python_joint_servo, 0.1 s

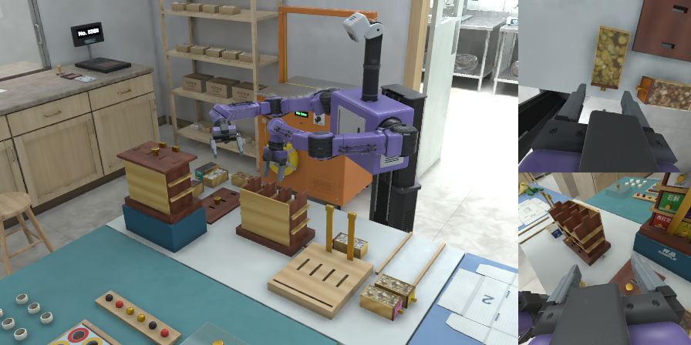R joints 69 53 119 85 -32 -76 -39, 593 -154 230, 15 86 -49, 99 -17 0, 94. L joints 91 -12 81 80 48 106 -91, 403 -155 80, 18 11 -98, 50 -87 0, 66. Torso joints 719. Base. Camera 1122 1537 1009, -32 -84 -44, -93 38 -3
right.servo_j([1.202, 0.926, 2.074, 1.490, -0.561, -1.318, -0.678])
right.gripper.move(0.094)
left.servo_j([1.584, -0.218, 1.414, 1.390, 0.844, 1.854, -1.585])
left.gripper.move(0.066)
torso.move(0.719)
base.move(0.000, 0.000, 0.000)

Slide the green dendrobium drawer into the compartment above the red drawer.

left.servo_j([1.536, -0.213, 1.380, 1.374, 0.825, 1.808, -1.572])
